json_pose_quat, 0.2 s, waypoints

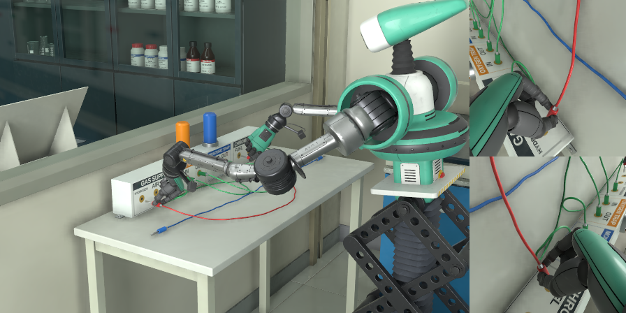R 675 -202 836, 64 -26 -72, 0 94 -34, 2, tips 15 35 124, 16 59 125, 7 45 63, -11 43 56, -22 42 51. L 673 351 831, 64 26 -72, 0 94 34, 1, tips 15 -36 124, 15 -60 126, 7 -45 64, -10 -43 57, -22 -42 52. Base. Camera -616 1866 1574, 53 -80 -29, -83 -55 0
{"right": {"position": [0.675, -0.202, 0.836], "rotation": [0.338, -0.060, 0.925, -0.163], "gripper": 0.002, "thumb": [0.015, 0.035, 0.124], "index": [0.016, 0.059, 0.125], "middle": [0.007, 0.045, 0.063], "ring": [-0.011, 0.043, 0.056], "little": [-0.022, 0.042, 0.051]}, "left": {"position": [0.673, 0.351, 0.831], "rotation": [0.336, 0.058, 0.926, 0.162], "gripper": 0.001, "thumb": [0.015, -0.036, 0.124], "index": [0.015, -0.060, 0.126], "middle": [0.007, -0.045, 0.064], "ring": [-0.010, -0.043, 0.057], "little": [-0.022, -0.042, 0.052]}, "base": [0.000, 0.000, 0.000]}

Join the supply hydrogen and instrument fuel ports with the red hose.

{"right": {"position": [0.675, -0.203, 0.836], "rotation": [0.337, -0.056, 0.925, -0.165], "gripper": 0.000, "thumb": [0.015, 0.041, 0.123], "index": [0.017, 0.054, 0.124], "ring": [-0.011, 0.043, 0.057], "little": [-0.022, 0.042, 0.052]}, "left": {"position": [0.674, 0.351, 0.833], "rotation": [0.331, 0.061, 0.928, 0.161], "gripper": 0.000, "thumb": [0.016, -0.045, 0.122], "index": [0.017, -0.053, 0.124], "middle": [0.007, -0.045, 0.063], "ring": [-0.011, -0.043, 0.057], "little": [-0.021, -0.041, 0.051]}}
